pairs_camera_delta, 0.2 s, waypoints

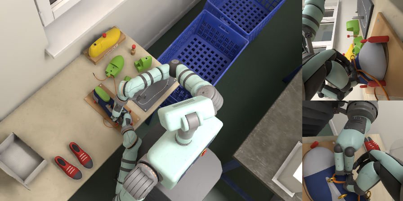R -186 72 1643, -26 20 94, -38 88 -30, 8, tips 14 25 90, 15 54 92, 6 37 62. L -174 79 1648, -71 -20 67, -35 93 -9, 0, tips 15 -33 92, 16 -43 92, 6 -38 53. Base. Camera 2436, 12 -35 -93

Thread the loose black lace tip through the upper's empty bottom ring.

R: position x=+0 y=+0 z=+0 grip=-2 thumb thumb_x=+0 thumb_y=+2 thumb_z=+0 index index_x=+0 index_y=-3 index_z=+0 middle middle_x=+0 middle_y=+0 middle_z=+0 | L: position x=+0 y=+0 z=+0 grip=+1 thumb thumb_x=+1 thumb_y=-9 thumb_z=-5 index index_x=+2 index_y=+8 index_z=-5 middle middle_x=+0 middle_y=+0 middle_z=+0 | base forward=+0 left=+0 turn_left=+0.0
